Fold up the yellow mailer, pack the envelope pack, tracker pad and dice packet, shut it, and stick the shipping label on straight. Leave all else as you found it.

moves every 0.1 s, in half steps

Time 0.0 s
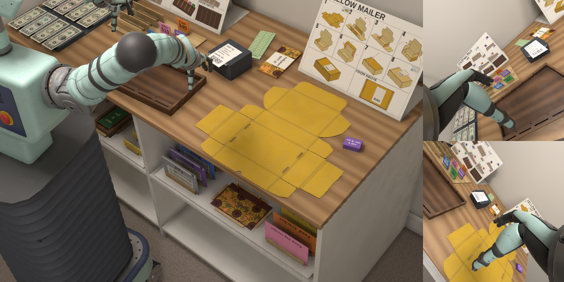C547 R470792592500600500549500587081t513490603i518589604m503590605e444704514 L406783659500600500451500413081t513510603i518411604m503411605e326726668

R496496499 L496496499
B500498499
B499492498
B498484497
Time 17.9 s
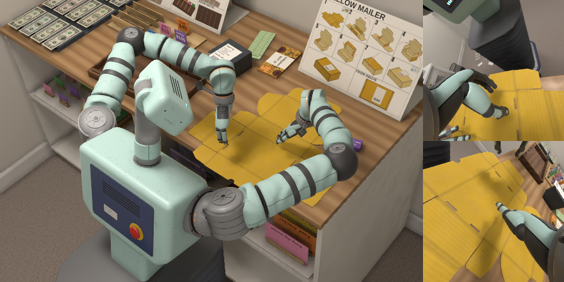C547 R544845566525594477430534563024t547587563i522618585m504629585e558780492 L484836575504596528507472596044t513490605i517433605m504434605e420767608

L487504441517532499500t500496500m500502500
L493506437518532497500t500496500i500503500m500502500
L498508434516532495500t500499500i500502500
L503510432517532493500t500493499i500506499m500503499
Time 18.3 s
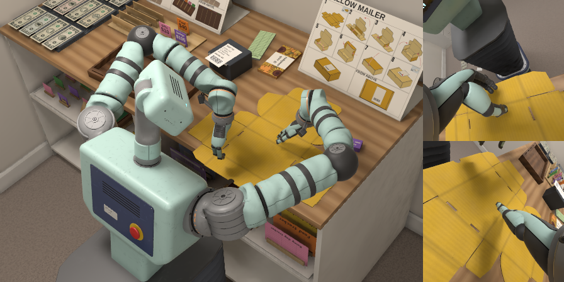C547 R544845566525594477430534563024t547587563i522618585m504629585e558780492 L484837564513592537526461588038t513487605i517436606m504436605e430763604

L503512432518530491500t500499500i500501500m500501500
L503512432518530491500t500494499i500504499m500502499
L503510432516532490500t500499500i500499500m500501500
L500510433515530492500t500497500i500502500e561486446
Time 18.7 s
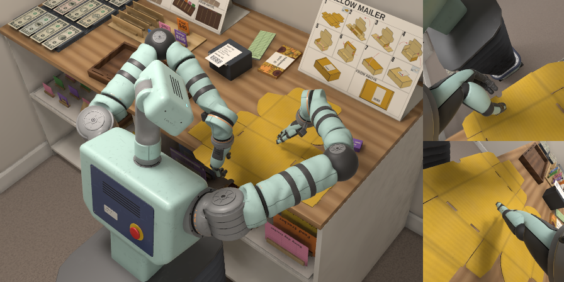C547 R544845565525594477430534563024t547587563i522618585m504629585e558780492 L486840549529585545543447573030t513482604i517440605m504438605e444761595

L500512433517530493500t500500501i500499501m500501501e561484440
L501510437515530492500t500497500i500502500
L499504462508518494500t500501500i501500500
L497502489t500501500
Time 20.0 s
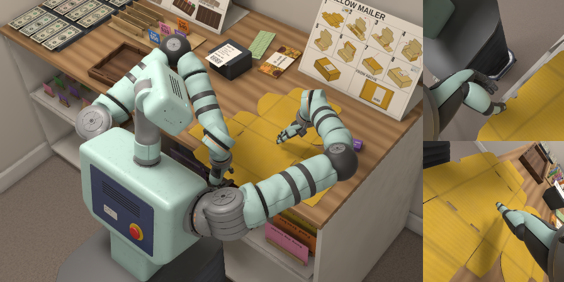C547 R544845565525594477430534563024t547587563i522618585m504629585e558780492 L487843537542578547553437557030t513482605i517440605m504439605e455758583

hold
hold
R498498499 B501500500
B507498498
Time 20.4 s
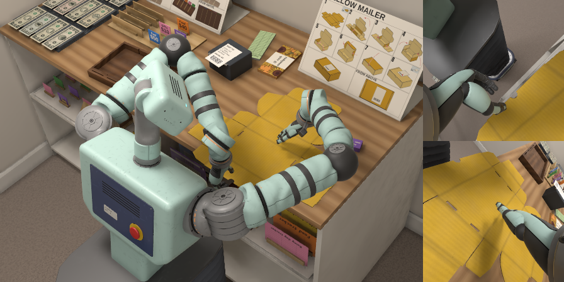C547 R544845566525594477430534563024t547587563i522618585m504629585e558780492 L487843537542578547553437557030t513482605i517440605m504439605e455758584

B515496494
B518496493
B511498496
hold
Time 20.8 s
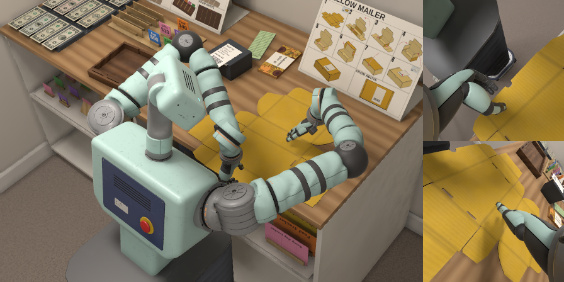C547 R552847568524594476431534564024t547587563i522618585m503629585e563780494 L495844541542579546555438557030t513482605i517440605m504439605e462758587

hold
hold
hold
hold
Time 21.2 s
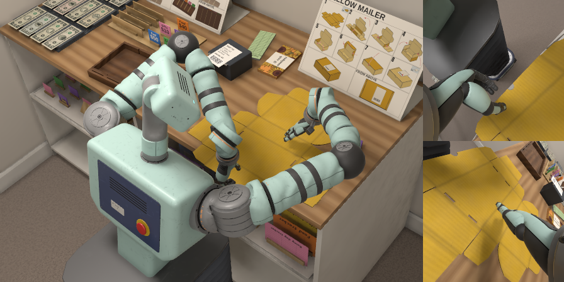C547 R550845567525594477431534564024t547587563i522618585m503629585e563780494 L492842539543578546554437556030t513482605i517440605m504439605e462758586

hold
hold
hold
hold
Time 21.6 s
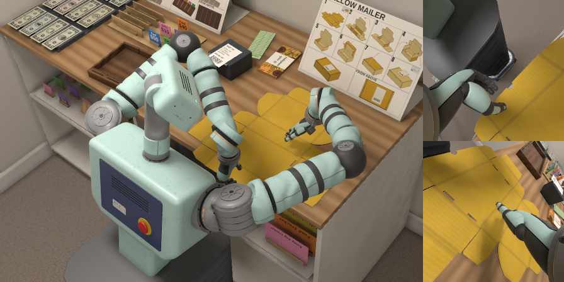C547 R550845567525594477431534564024t547587563i522618585m503629585e563780494 L493843539542578546554437556030t513482605i517440605m504439605e462758587

R486514506500498500500 L493536502500496500500
R479532514500496500500 L494574506498494499500
R486530512501496498500 L501574511498496499500
R494520505 L510554516
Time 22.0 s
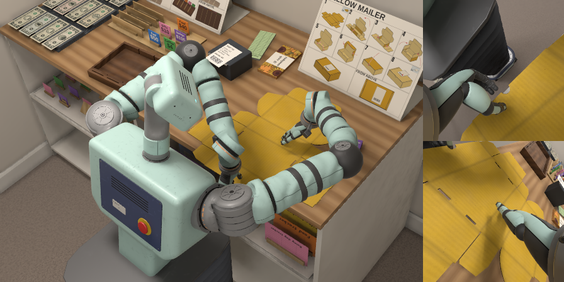C547 R548852570526594477430534562024t547587563i522618585m503629585e562783497 L493857542541578547552438558030t513482605i517439605m504439605e464767587

R496514499 L518522523
R497512497500500500500 L523488526500500500500
R496512499 L517460520497500503500
Rm501498502 L507442511494500505500
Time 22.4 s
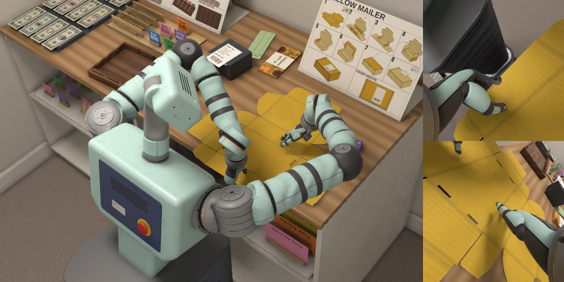C547 R547853569524595479429532563025t547587563i522618585m503631582e562785496 L497853546540580546553440559031t513482605i518439605m504439605e462767590

R498506499m501497504 L507434511492500506500
Ri501503496m501496505 L508432513491500508500
L512432514491500508500
Ri501503495m502496505 L515434518491500508500i500503500
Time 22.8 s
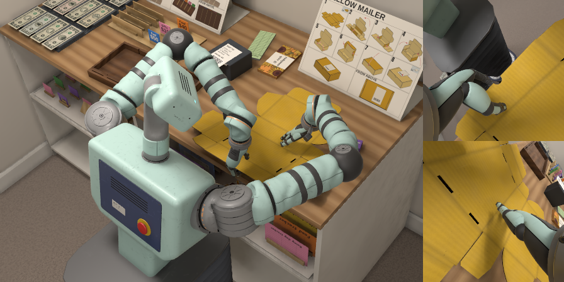C547 R548853570524595480429532563025t547587563i522618584m503631583e562786496 L499839548535585540557447563032t513482605i518437605m504439606e457760593

Ri500502497m502495506 L518436523491500508500
Ri500500499 L521438526491500508500
Rm502494506 L527442527491500508500i500503500
Ri500500499m502494507 L528444530491500508500i500503500
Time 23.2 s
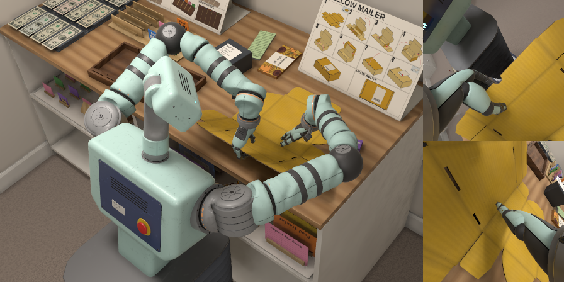C547 R548853570524595480429531563024t547587563i522617585m503631583e562786496 L504828553530589534559454566031t513482605i518438606m504439606e453755594

Ri500503496m502493507 L529446534491498508500
Ri500504495m502494507 L532450538493498508500i500503499m500501499
Rm502493507 L534456538494500506500
Rm502494507 L533462536494500506500
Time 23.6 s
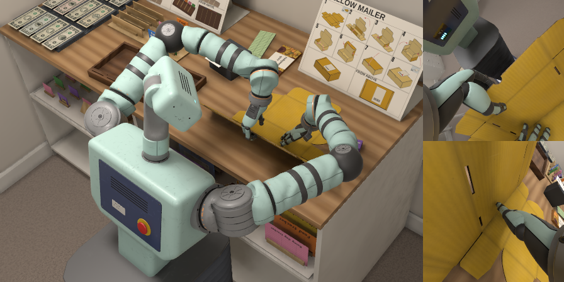C547 R547853570524595480429531563025t547587563i522619584m504630583e562786496 L511817561525593528562462569030t513482605i518440605m504439605e453753593

Ri500502497 L520476523
Ri500500499m501493508 L503494505
L481516481504500495500m499501500
Rt502499500i500500499m501492509 L463536463509500492500
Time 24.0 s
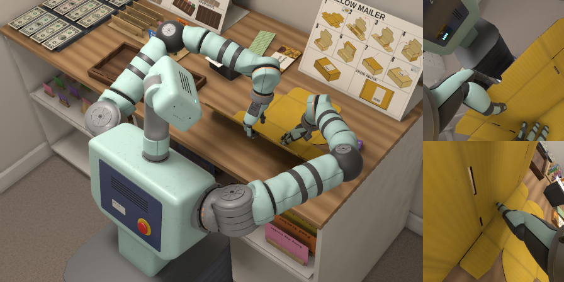C547 R547853570524595480429531563024t546588563i522617585m504630584e562786496 L512816562524593528562463570030t513482605i518440605m503439605e453753592

Ri501503496m501492509 L459546458511500491500
L460552460509500490500m501500500
Rm501491509 L462556463507500490500i500501500
Ri500503496 L467554466507500492500
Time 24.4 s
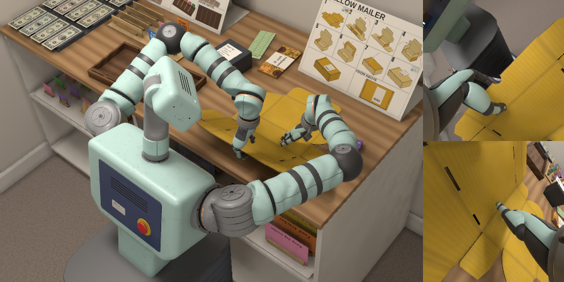C547 R547853570524595480429531563025t547587562i522618585m503630584e562786496 L504828553531588535559453566030t513482605i518441605m504440605e453755594

L479532481e510506495
Rm501491509 L492508493i500499500e503498497
L498498499500500500500e500502500
Rm502491510
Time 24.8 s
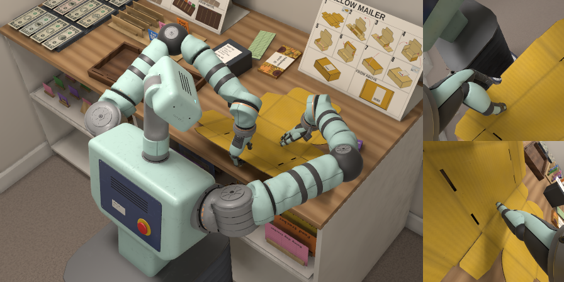C547 R547853570524595480429531563024t547587562i522618584m504630585e562786496 L501832551532587537558451565030t513482605i518440605m504440605e454756593

L498498499
R499504497
R499488497m501490510
R499470496m501490510
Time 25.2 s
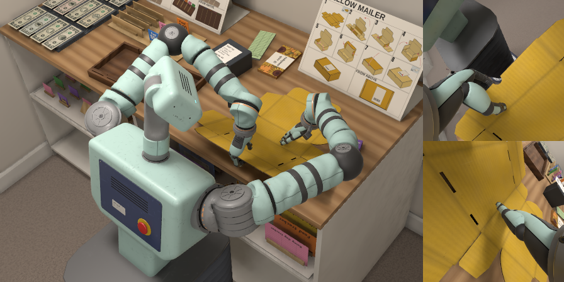C547 R547852570524595479429532563023t547587562i522618584m504627588e562785496 L501833550532587537558451565030t513482605i518440605m504440605e454756593

R499458496m501490508
R494456494m500501499
R481472475m499508492
R470488457m499508492
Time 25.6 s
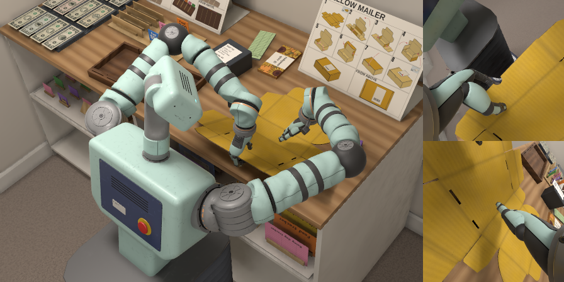C547 R545844566526594478430534562022t547587562i522619584m504624590e563780494 L501832551532587537558451565030t513482605i518440605m504440605e454756593

R466496447m499506493
R468500450i500500499
R479508468
R493518489i500500499 L496500499
